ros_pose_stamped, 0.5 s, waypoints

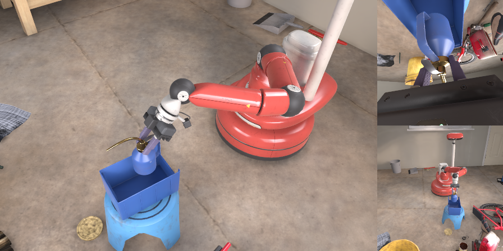R 738 46 439, 61 -12 -79, 19 98 0, 39. Camera 1078 640 1252, -46 -51 -73, -77 64 3
pose: {position: {x: 0.7376, y: 0.0465, z: 0.4388}, orientation: {x: 0.089, y: 0.941, z: -0.032, w: 0.326}}
gripper: {position: 0.0391}

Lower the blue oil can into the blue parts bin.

pose: {position: {x: 0.7400, y: 0.0459, z: 0.3397}, orientation: {x: 0.093, y: 0.940, z: -0.034, w: 0.325}}
gripper: {position: 0.0293}
